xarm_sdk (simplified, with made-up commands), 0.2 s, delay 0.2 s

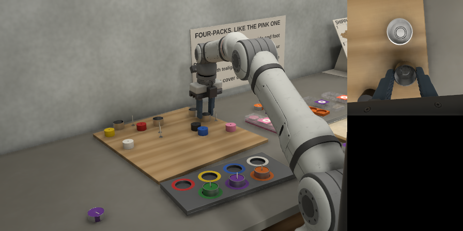R 768 -224 40, 10 0 -99, -1 -100 0, 38. Base. Camera -315 558 529, 81 -48 -35, -53 -84 -6
arm.set_servo_cartesian([768.4, -223.8, 39.6, 179.9, -5.9, -0.3])
arm.set_gripper_position(295)
base.move(0.0, 0.0, 0.0)

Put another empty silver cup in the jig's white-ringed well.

arm.set_servo_cartesian([768.7, -223.8, 56.9, 179.9, -5.9, 0.2])
arm.set_gripper_position(292)
